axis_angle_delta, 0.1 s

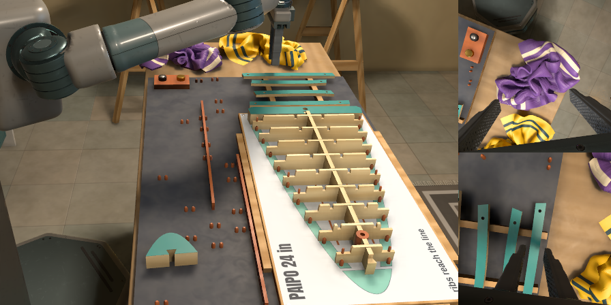R 768 -156 965, 0 0 -100, 50 87 0, 34. L 638 174 1105, 0 0 -100, 0 100 0, 128. Base. Camera -235 -1266 1620, 50 66 -56, 81 -58 4

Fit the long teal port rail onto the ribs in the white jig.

right position: 1.0 -0.6 -2.4; rotation: -0.82 -0.55 -0.13 0.2
left position: 0.0 0.0 0.0
base: 0.0 0.0 0.0
